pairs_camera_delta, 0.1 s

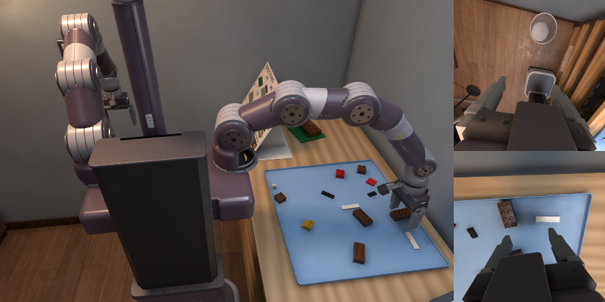R 561 204 1019, 13 77 62, 24 58 -78, 77. L -426 -115 1291, 4 79 61, 99 -9 6, 94. Base. Camera 886, -4 -79 -62

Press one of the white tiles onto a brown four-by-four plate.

R: position x=+21 y=+27 z=-21 rotation rx=+0.7 ry=+6.7 rz=+3.5 | L: position x=+0 y=+0 z=+0 rotation rx=-0.1 ry=+0.0 rz=+0.0 | base forward=+0 left=+0 turn_left=+0.0
